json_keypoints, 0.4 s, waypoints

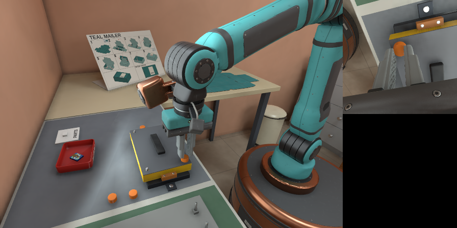R 498 506 72, -1 0 -100, 78 63 -1, 13. Base. Camera 415 875 395, 28 -83 -49, -94 -33 2
{"arm": {"points": [498.8, 506.5, 191.9, 484.9, 495.4, 72.1, 510.9, 516.4, 71.8]}, "base": [0.0, 0.0, 0.000]}

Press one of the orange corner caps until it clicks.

{"arm": {"points": [499.1, 507.0, 187.0, 490.5, 500.2, 67.1, 506.0, 512.7, 66.9]}}
